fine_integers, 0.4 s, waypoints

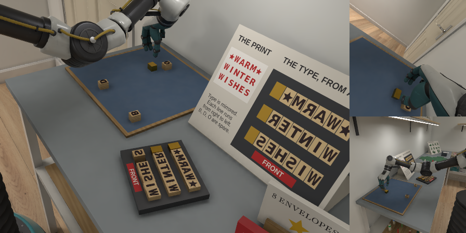R 527 -513 79, 0 1 -100, 75 66 1, 33, tips 15 23 124, 24 71 125, 6 71 125, -10 40 66, -22 39 60. Base. Camera -542 -767 635, 79 12 -60, 19 -98 6
52697,-51342,7859,-13018,-28559,-113,3342,1506,2251,12420,2360,7064,12540,606,7123,12519,-966,4013,6567,-2154,3934,5967,0,0,0

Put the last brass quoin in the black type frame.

52933,-52489,7810,-11875,-29083,35,3375,1496,2270,12418,2362,7066,12543,583,7164,12499,-970,4007,6523,-2141,3936,5977,-1,1,0
